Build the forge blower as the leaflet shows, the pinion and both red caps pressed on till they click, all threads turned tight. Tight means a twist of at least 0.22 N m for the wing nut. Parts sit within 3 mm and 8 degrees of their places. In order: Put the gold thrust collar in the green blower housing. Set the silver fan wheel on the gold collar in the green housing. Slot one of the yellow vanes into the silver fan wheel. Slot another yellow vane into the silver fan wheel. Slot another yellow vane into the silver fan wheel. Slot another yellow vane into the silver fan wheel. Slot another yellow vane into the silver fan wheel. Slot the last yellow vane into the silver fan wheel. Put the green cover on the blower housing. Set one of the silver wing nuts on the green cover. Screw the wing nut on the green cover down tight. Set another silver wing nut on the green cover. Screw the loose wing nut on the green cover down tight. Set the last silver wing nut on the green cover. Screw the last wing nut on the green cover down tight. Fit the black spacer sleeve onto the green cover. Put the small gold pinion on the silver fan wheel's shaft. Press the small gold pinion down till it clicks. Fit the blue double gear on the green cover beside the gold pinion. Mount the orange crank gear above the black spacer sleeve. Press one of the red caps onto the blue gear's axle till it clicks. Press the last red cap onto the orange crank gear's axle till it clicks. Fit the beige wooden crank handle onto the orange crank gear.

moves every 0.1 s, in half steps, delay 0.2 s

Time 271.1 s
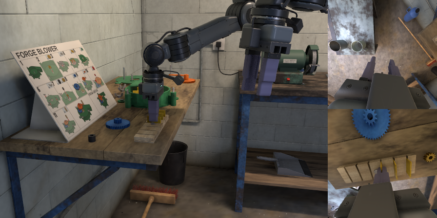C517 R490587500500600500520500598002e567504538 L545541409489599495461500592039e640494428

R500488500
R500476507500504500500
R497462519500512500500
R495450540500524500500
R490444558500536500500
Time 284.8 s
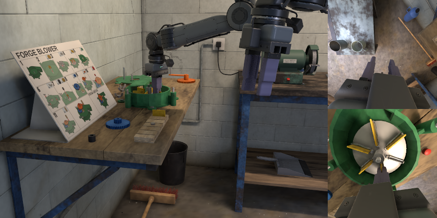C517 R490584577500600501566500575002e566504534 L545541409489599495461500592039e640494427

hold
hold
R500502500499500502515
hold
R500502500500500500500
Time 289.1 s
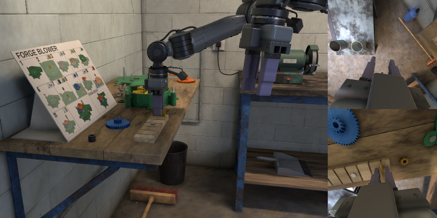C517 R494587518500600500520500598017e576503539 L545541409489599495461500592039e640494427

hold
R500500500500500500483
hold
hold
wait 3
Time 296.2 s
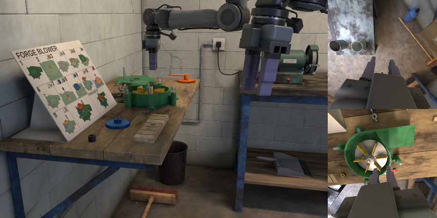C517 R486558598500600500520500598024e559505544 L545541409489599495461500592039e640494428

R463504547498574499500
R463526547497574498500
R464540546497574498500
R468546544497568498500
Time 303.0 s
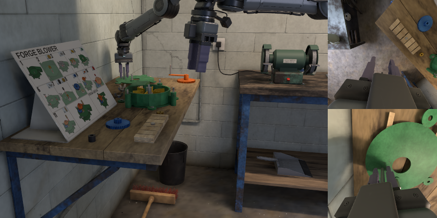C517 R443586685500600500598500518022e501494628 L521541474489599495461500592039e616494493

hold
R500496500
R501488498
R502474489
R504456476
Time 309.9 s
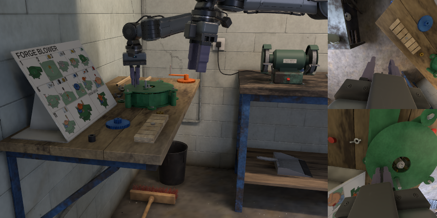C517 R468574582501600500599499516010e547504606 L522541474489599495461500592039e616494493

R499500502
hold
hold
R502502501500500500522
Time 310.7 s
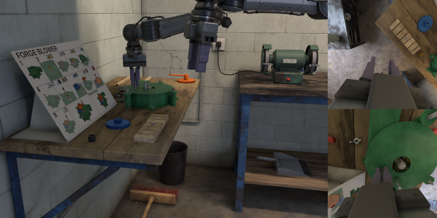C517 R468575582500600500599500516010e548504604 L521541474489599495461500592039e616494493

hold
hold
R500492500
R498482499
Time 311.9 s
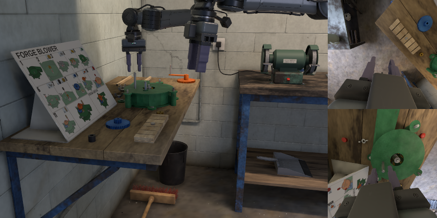C517 R467559584500600501598500520032e541503622 L521541474489599495461500592039e616494493

R469536574500440500500
R465546583500432500500
R463550586500430500500
R463550586502432501500
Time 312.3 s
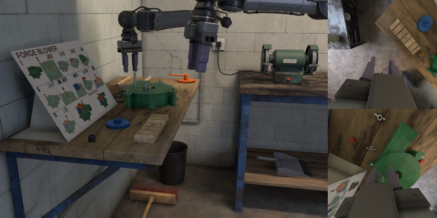C517 R461564597501600500583500556032e545504615 L521541474489599495461500592039e616494493

R460550587502430501500
R462550585502430501500
R466544576499438502500
R471538567499446502500
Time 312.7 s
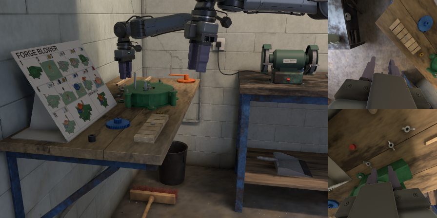C517 R453575616501600500543500590032e541505605 L521541474489599495461500592039e616494493

R479528549502460501500
R486518532502476501500
R493508514500488500500
hold
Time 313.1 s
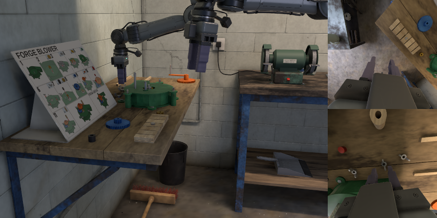C517 R447582629500600500508500600032e532505607 L521541474489599495461500592039e616494493

hold
hold
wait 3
R500506500
R500512500502500501500
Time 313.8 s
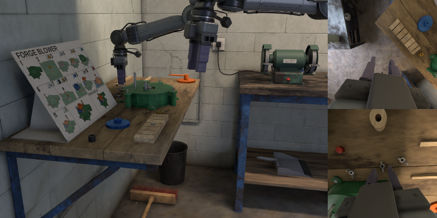C517 R447583630501600500505500600032e531505608 L521541474489599495461500592039e616494493

R500522500
R500532500
R500532500499500502500
R500526500
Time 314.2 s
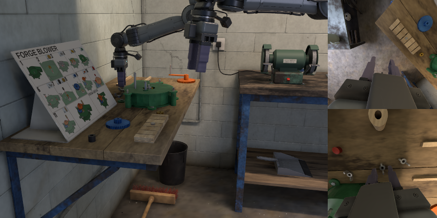C517 R447587630500600501505499600032e531505608 L521541474489599495461500592039e616494493

R500518500
R500510500
R499504502
R500502500
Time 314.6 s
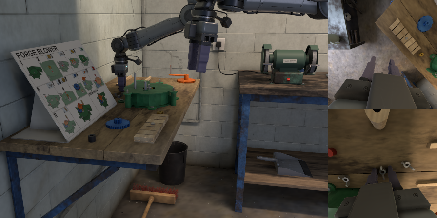C517 R447592630500600500505500600032e529504608 L521541474489599495461500592039e616494493

hold
hold
R500500500500500500468
hold
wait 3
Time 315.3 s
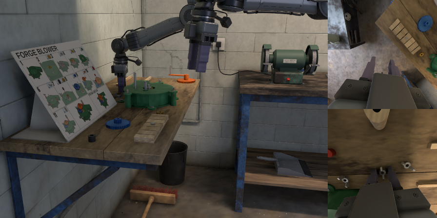C517 R447592630499600500505500600032e528504608 L521541474489599495461500592039e616494493

hold
R500496500
R500488500
R501476498
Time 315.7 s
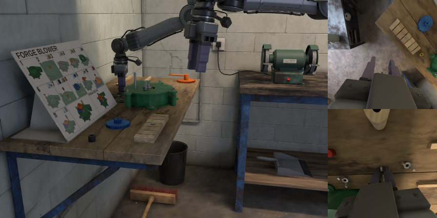C517 R447592630499600500505500600017e528504608 L521541474489599495461500592039e616494493

R504462498500498500500
R512452489500488500500
R524448475500476500500
R539448461501460498500
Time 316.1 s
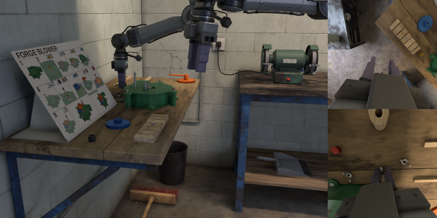C517 R447586630499600500504500600017e531505607 L521541474489599495461500592039e616494493

R552450448501446498500
R562454438498438499500
R567460434498432499500
R568470432498430499500
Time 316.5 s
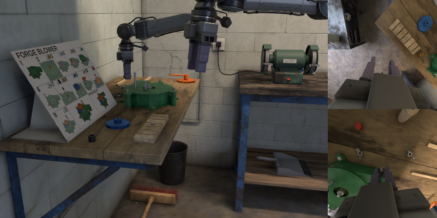C517 R457574620499600501471499596017e543504607 L521541474489599495461500592039e616494493

R568480432498430499500
R569490431500428500500
R569498431501428498500
R569500431501428498500
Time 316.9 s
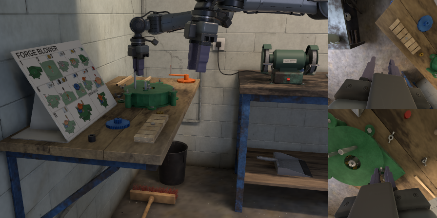C517 R471568605499600500426500567017e559502607 L521541474489599495461500592039e616494493

R567500430498428499500
R569502431498428499500
R569502431498428499500
R568502432498428499500
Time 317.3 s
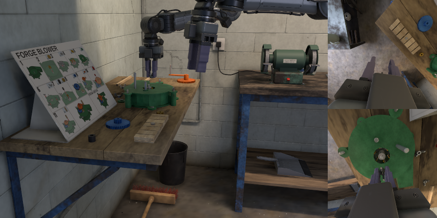C517 R487568590500600501402500518017e569498619 L521541474489599495461500592039e616494493

R566502431498430499500
R559508438500438500500
R548514450500450500500
R532516466498464499500
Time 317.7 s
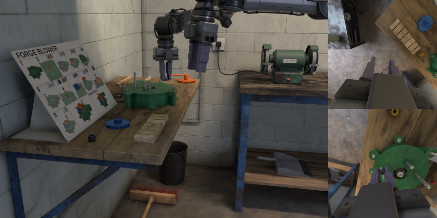C517 R502568574500600500406500466017e565495634 L521541474489599495461500592039e616494493

R517516482498482499500
R506512495500492500500
hold
hold
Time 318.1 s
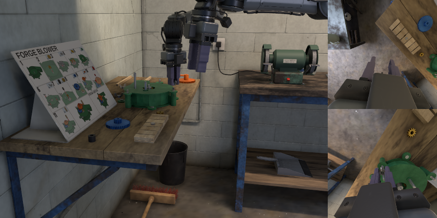C517 R508571568500600500416500445017e556496640 L521541474489599495461500592039e616494493

hold
R500500500
hold
hold
hold
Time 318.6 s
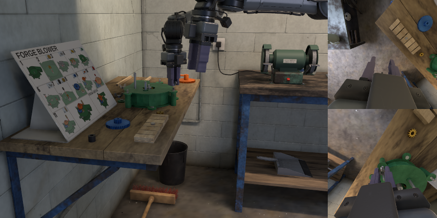C517 R508571568500600500417500445017e555496641 L521541474489599495461500592039e616494493

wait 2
R500502500
R500506500
R499508502
R499508502
R500510500
R500510500
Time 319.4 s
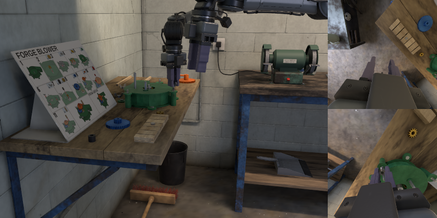C517 R508573568500600500417500445017e554496641 L521541474489599495461500592039e616494493

R499510502
R500510500
R500510500
R500508500
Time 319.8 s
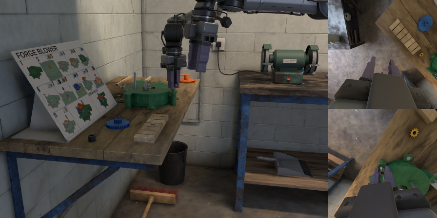C517 R508575568500600500417500445017e553496641 L521541474489599495461500592039e616494493

hold
R499504502
hold
R500500500
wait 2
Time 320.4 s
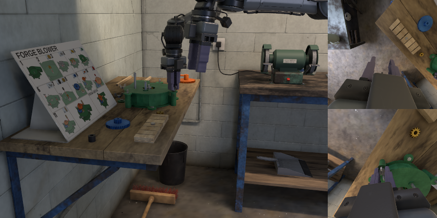C517 R508576568500600500417500445017e552496642 L521541474489599495461500592039e616494493

hold
hold
hold
R500500500500500500521
R499500502
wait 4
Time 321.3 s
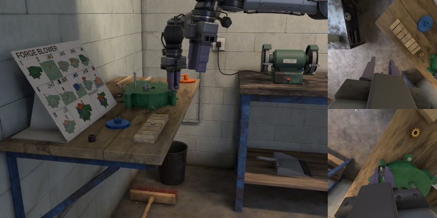C517 R508576568500600500417500445019e552496642 L521541474489599495461500592039e616494493

R502500497
R511498473
R518496445
R486496442
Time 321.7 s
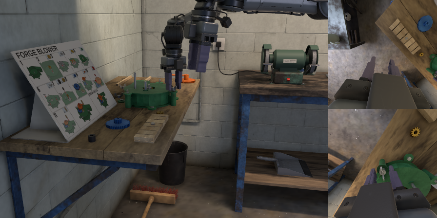C517 R508576568500600500417500445038e551496642 L521541474489599495461500592039e616494493

R439498461
R424500512
R432500560498498499500
R480502583
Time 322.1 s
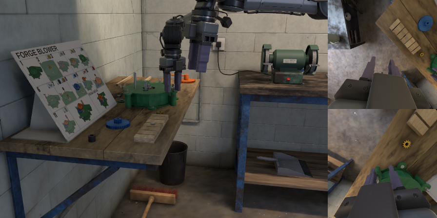C517 R504576558500600500417500445038e547500633 L522541474489599495461500592039e616494493

R531500572
R562500523502498501500
R571502471
R550502440
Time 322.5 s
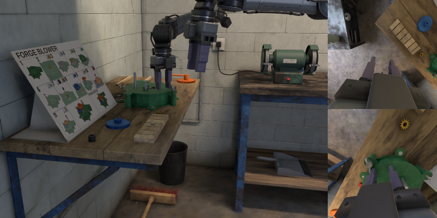C517 R499575571501600499417500444037e556498635 L521540474489599495461500592039e616494493

R524500432500498500500
R481500446
R446500466498498499500
R433500510
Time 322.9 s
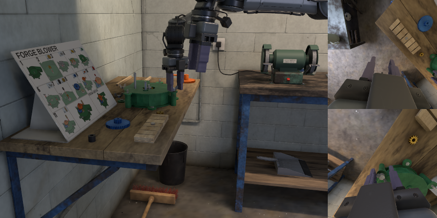C517 R510576562500600500418500443038e548498639 L522541474489599495461500592039e616494493

R436500555
R466500571502498501500
R501500559
R534502540
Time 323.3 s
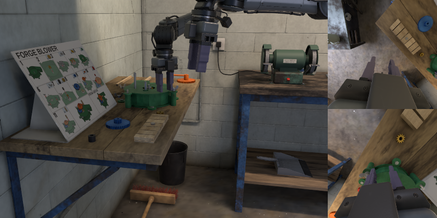C517 R497576563501600500418500443038e551500631 L522540474489599495461500592039e616494493

R551502525
R562500484500498500500
R563500439
R527500421
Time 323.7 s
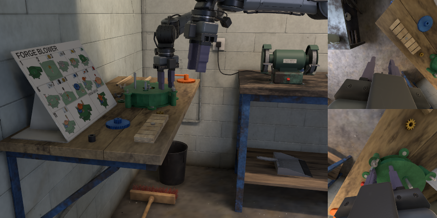C517 R502576572500600500419500442037e554497639 L521541474489599495461500592039e616494493

R481502436500498500500
R453500466
R449500497
R447500532
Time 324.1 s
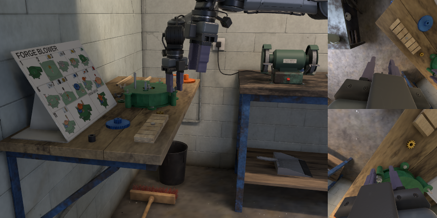C517 R508576559500600500420500441038e547499636 L522541474489599495461500592039e616494493

R447500563500498500500
R482500570
R530500559500498500500
R555502530
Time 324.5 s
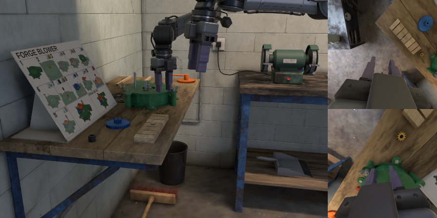C517 R496576564500600500420500440038e550500631 L521541474489599495461500592039e616494493

R553502500
R549500463502498501500
R547500438
R516500431498498499500
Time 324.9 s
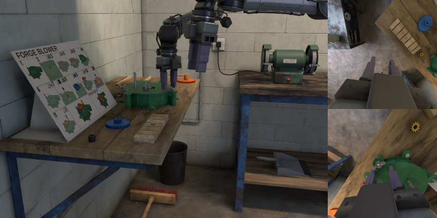C517 R504576571500600500420500440037e554496640 L521541475489599495461500592039e616494493

R467500441
R446500473500498500500
R448500508
R454500543
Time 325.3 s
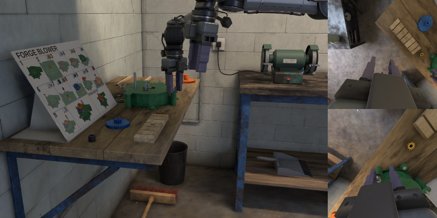C517 R507576559500600500421500438038e547500635 L522541474489599495461500592039e616494493

R456500562e536494498
R491500566500498500500e541484525
R547500556
R567502512500498500500
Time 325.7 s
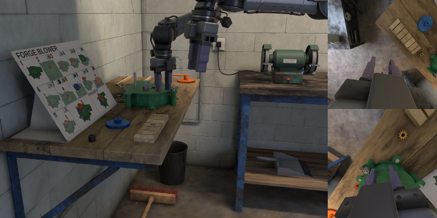C517 R496576565500600500422500438038e551500631 L521540474489599495461500592039e616494493

R556502463
R530496463500498500500
R514490497
R505492518
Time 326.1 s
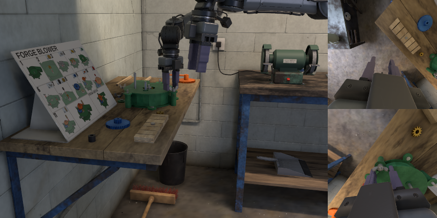C517 R506576568500600500422500437038e552497640 L521541475489599495461500592039e616494493

hold
hold
hold
R500500500500500500474
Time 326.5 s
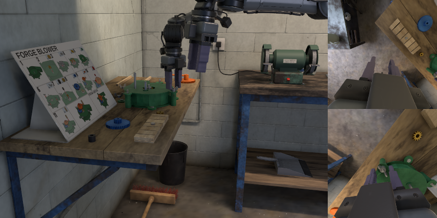C517 R508575569500600500423500436038e553496641 L521541475489599495461500592039e616494493

hold
hold
hold
hold
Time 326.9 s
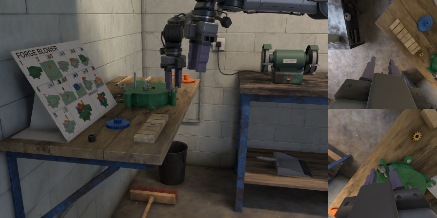C517 R508575568500600500423500436035e553496641 L521541474489599495461500592039e616494493

hold
hold
R500500500500520500500
R500500500500544500500
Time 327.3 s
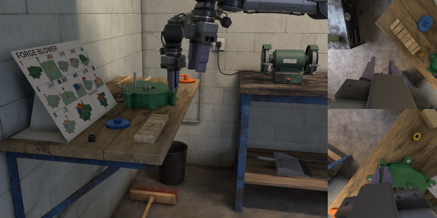C517 R508575568500600500423500436012e553496641 L521541474489599495461500592039e616494493

R500500500500558500500
R500500500500560500500
R500500500500550500500
R500500500500536500500
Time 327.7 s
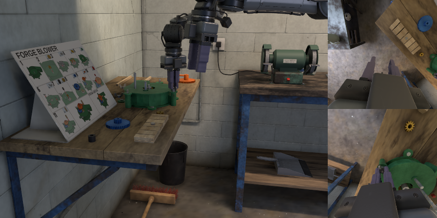C517 R508575569500600500406500465012e556496640 L521541474489599495461500592039e616494493

R500500500500532500500
R500500500500534500500
R500500500500534500497
R500500500500530500500
